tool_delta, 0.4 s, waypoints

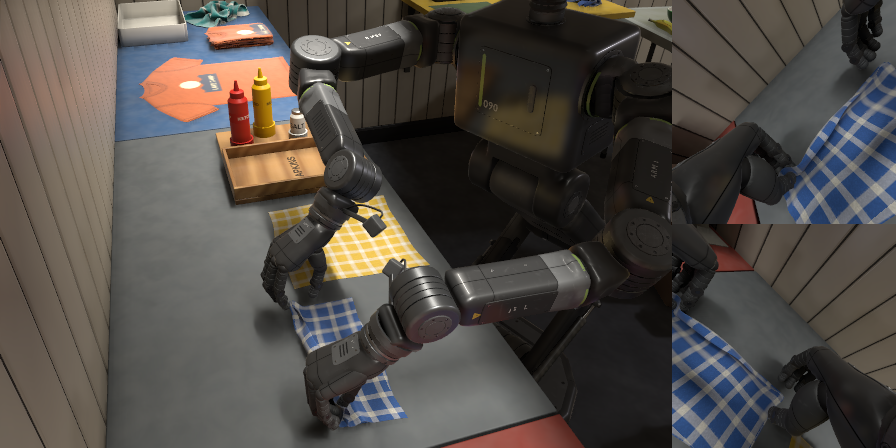R -62 645 714, -2 100 -1, -88 -3 -47, 35, tips 15 20 125, 21 72 126, 4 69 126, -13 70 122, -28 72 110. L -3 663 513, -2 100 0, 100 2 7, 0, tips 16 -34 123, 22 -47 125, 5 -45 125, -13 -47 122, -28 -49 109. Base. Camera 688, 0 57 82, 100 0 0

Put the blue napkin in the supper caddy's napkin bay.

R501499500500500500505t500498500i500502500m500506499r500505500l500503499 L500499507500500500500t501490497i498507497m500502499r500500500l500500500 B500500500
